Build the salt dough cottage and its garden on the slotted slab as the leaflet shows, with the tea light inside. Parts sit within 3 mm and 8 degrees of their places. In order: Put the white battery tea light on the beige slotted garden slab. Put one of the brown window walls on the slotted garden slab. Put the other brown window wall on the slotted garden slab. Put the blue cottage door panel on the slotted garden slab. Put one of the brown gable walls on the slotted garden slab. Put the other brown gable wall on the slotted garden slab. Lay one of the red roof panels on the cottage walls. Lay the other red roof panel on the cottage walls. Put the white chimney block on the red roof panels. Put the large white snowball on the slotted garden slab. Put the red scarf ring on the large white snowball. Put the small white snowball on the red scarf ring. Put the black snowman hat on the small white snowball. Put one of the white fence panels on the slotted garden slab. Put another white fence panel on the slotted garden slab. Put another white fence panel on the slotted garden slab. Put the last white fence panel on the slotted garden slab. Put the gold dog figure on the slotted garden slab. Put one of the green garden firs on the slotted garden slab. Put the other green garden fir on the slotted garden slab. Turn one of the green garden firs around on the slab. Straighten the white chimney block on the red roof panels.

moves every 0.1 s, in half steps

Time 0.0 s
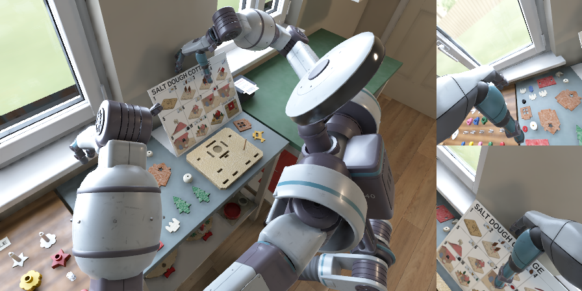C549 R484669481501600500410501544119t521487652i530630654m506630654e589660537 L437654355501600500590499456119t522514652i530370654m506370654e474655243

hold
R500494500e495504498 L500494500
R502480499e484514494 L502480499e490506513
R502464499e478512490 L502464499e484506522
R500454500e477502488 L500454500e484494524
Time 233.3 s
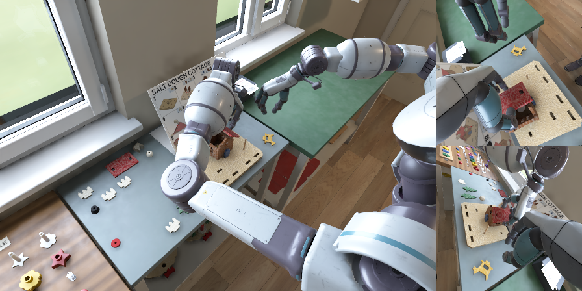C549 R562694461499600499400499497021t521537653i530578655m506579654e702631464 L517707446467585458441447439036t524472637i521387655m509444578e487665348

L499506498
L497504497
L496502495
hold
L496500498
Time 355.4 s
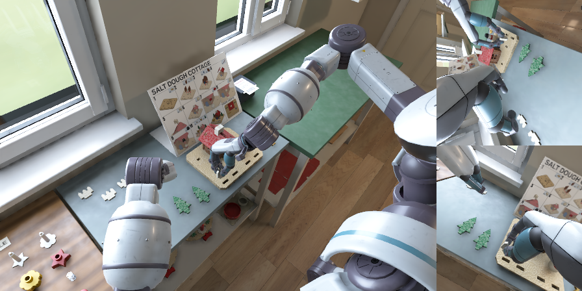C549 R516715396500599483424511564001t524551652i529574653m505571652e614624467 L453705377445580523433474430033t523478638i523405640m509445593e474675239

R531536503510490497500e505508503 L472500508495464488500
R514540498e494518500 L474504506495464488500
R503526500502498499500 L471498506495462488500
R502516499 L474500506497462487500
L472500508498462488500e493502526
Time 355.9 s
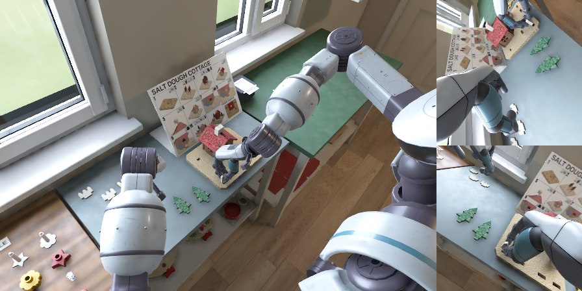C549 R519722396502599486422510561001t524551652i529574653m505571652e615626467 L446705378451587502457478412033t523478638i523405640m509445593e473678247

L473502505497462490500
L473504505498464491500
L474506506498464491500
L473506505499462490500
L473504505499462490500
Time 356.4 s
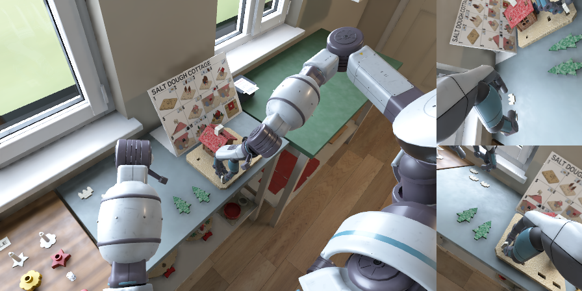C549 R519722396502599486422510561001t524551652i529574653m505571652e614626467 L439707379462591485487478403033t523478638i523405640m509445593e471679254

L471504503501462492500
L473504505500462494500
L474504503500462494500
L471504503502462493500
L471506503502462493500
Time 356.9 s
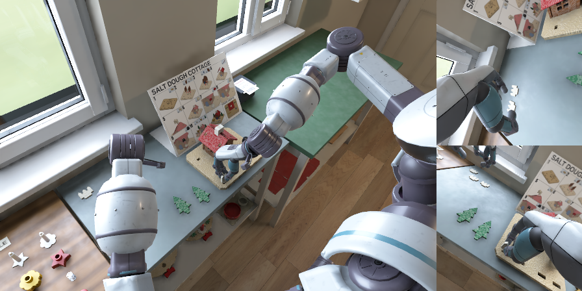C549 R519722396502599486422510561001t524551652i529574653m505571652e614626467 L433708379476594474519479404033t523478638i523405640m509445593e471681261

L473506502502462493500
L473506502502462496500
L473506502502462496500
L474506503503462497500
L473504502503460497500
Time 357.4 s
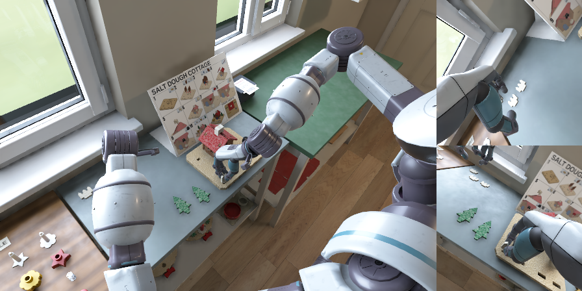C549 R519722396502599486422510561001t524551652i529574653m505571652e614626467 L426709380490595470550479416033t523478638i523405640m509445593e471683267

L476504502503464497500e499500517
L484504500502476499500
hold
Rt501519493m501492496
hold
